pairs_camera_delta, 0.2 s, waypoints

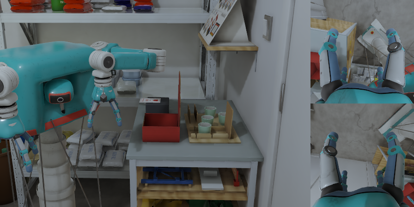R -378 150 943, 0 95 31, 58 -26 77, 126, tips 0 -73 123, 72 0 123, 0 72 123, -72 0 123. L -184 56 1298, 0 95 31, -60 25 -76, 126, tips 0 72 123, 72 0 123, 0 -72 123, -72 0 123. Base. Camera 608, 0 -95 -31

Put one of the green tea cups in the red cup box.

R: position x=-1 y=-1 z=+0 rotation rx=-0.1 ry=+0.0 rz=-0.1 | L: position x=+20 y=-32 z=+32 rotation rx=-1.0 ry=+5.7 rz=+1.9 grip=-4 thumb thumb_x=+0 thumb_y=-3 thumb_z=+0 index index_x=-3 index_y=+0 index_z=+0 middle middle_x=+0 middle_y=+3 middle_z=+0 ring ring_x=+3 ring_y=+0 ring_z=+0
